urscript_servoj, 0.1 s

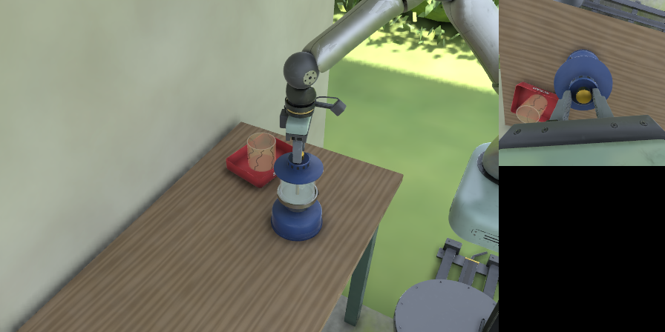R joints 3 39 50 95 -33 62 -142, 498 284 246, 0 0 -100, -32 95 0, 37. Torso joints 580. Base. Camera 117 1059 940, 43 -63 -65, -85 -53 -5
servoj([0.0469, 0.6809, 0.8685, 1.6548, -0.5752, 1.0823, -2.4713])
rq_move(169)
set_torso([0.580])
set_base([0.000, 0.000, 0.0000])

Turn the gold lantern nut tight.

rq_move(223)
